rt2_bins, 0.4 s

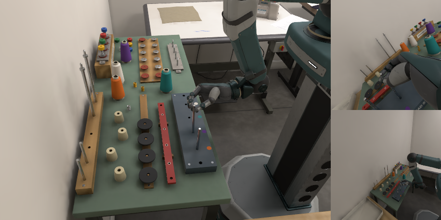R 486 84 968, 70 68 -22, 70 -72 -1, 3, tips 15 37 124, 21 56 123, 4 54 120. Base. Camera 669 683 1513, -11 -74 -67, -99 14 0

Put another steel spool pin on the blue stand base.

0 127 129 124 128 128 128 255 128 128 128 128 128 128 128 128 128 128 128 128
